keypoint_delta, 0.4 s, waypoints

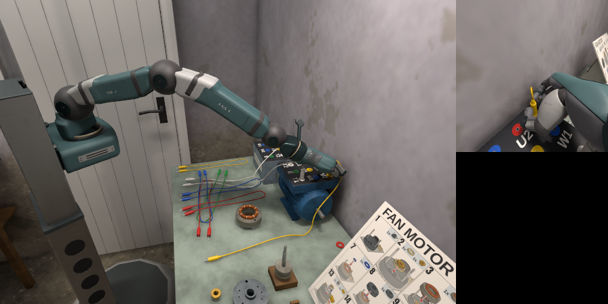R 322 483 723, 59 69 42, 59 -2 -81, 9, tips 18 29 106, 18 64 108, 7 43 74. Base. Camera 657, -2 49 87, 100 3 0

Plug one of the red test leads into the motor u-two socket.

R478459489499504496499504495t500500500i500500500m500500500
